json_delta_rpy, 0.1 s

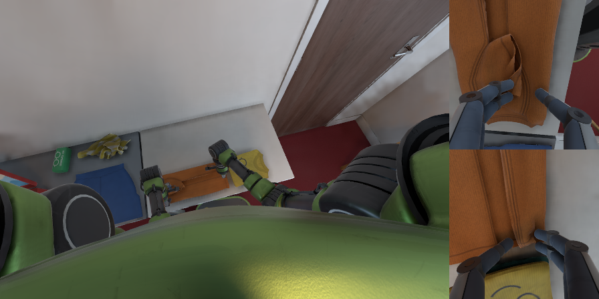R 352 -16 32, 22 4 -98, 96 14 22, 34, tips 0 -26 145, 12 25 147, -12 25 146. L 232 281 38, 6 0 -100, -99 -8 -6, 34, tips 0 26 145, 12 -25 146, -12 -25 146. Base. Camera 88 -6 988, 36 -4 -93, -12 -99 0

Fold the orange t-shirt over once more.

{"right": {"position": {"x": -2.7, "y": -0.5, "z": 0.1}, "rotation": {"roll": -0.2, "pitch": 1.7, "yaw": 0.0}}, "left": {"position": {"x": -4.0, "y": -0.4, "z": 0.2}, "rotation": {"roll": -0.3, "pitch": 0.9, "yaw": -1.7}}}
